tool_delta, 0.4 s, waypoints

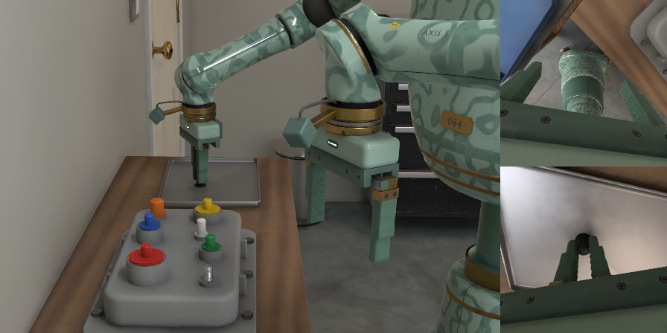R -98 498 1391, 1 100 1, -41 0 91, 16. L 113 334 753, 0 100 0, -49 0 87, 110. Base. Camera 525, 0 33 95, 100 -1 0

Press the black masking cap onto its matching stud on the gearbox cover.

R503494479500500500484 B500500500
